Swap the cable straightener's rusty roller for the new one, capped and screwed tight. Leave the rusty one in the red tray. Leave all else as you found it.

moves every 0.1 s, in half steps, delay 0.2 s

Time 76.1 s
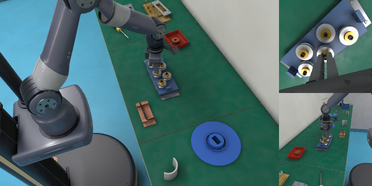C552 R498698432500600500486500401009e447580401

R500498498498618500500
R500498498498618500500
R500498498500620500500
R500498498500620500500
R500498498500618500500
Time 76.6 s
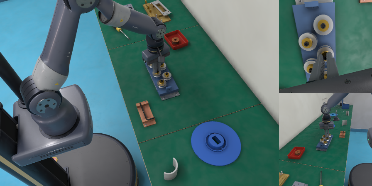C552 R498698432500600500408500460009e447580401

R500498498500620500500
R500498498500620502500
R498498498500620502500
R498498498498618500500
R498498498498618500500
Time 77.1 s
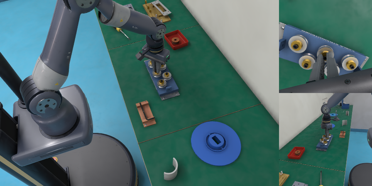C552 R498698432500600500424500565009e447580401

R498498498500618500500
R498498498500620500500
R498498498500620500500
R498498498500618502500
R498498498500620502500
